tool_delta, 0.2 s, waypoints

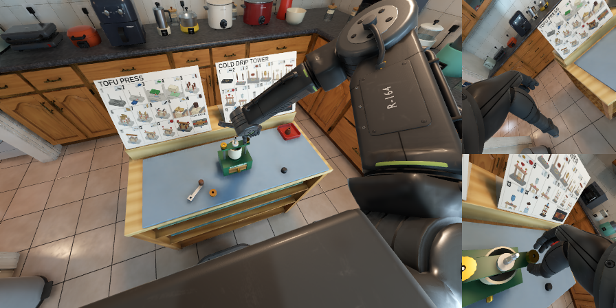R 69 492 432, 1 100 -1, 43 1 90, 30, tips 13 17 104, 20 59 105, 5 60 105, -9 34 50, -19 34 46. L -545 279 45, 0 100 0, 29 0 -96, 81, tips 13 10 103, 18 -89 104, 3 -89 105, -11 -90 102, -24 -88 86. Base. Head -17 54. Camera 1465, 0 81 58, 100 0 0

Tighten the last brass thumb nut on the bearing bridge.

R500500500499500385501t500501500i500501500m500500500r500499505l500499502 L501500499500500500500 B500500500 E501500
